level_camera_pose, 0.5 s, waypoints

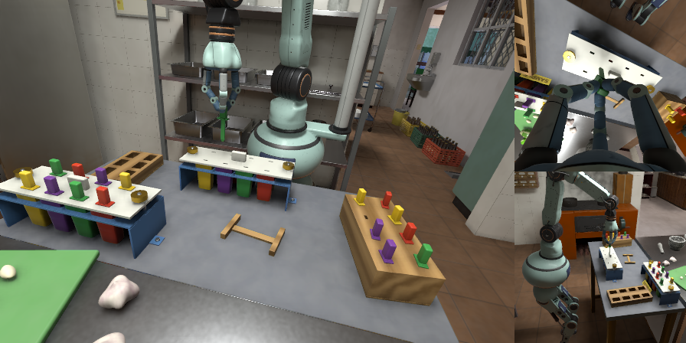R -79 151 654, 2 100 0, 95 -2 -32, 7, tips 0 -9 145, 10 6 146, -12 6 145. Base. Camera 383, 4 45 89, 100 -8 0
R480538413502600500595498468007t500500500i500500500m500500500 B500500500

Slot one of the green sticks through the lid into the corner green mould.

R473543417501600500598499478000t500509495i484492490m516495491
